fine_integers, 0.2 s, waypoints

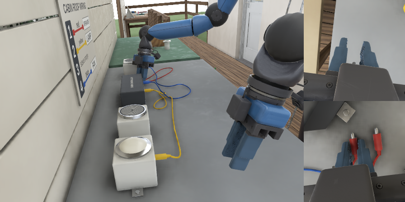R 586 -309 17, 22 26 -94, 76 -66 0, 15. L 429 421 98, 34 0 -94, 1 -100 0, 26. Base. Camera 590 772 383, -4 -91 -40, -99 8 -8
58600,-30901,1725,-26911,-12279,-4745,1487,42858,42148,9826,-30927,-165,-5391,2611,0,0,0

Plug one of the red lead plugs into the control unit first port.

58596,-30900,1731,-26923,-12273,-4748,15,42854,42162,9821,-30927,-166,-5393,2611,16,1,2
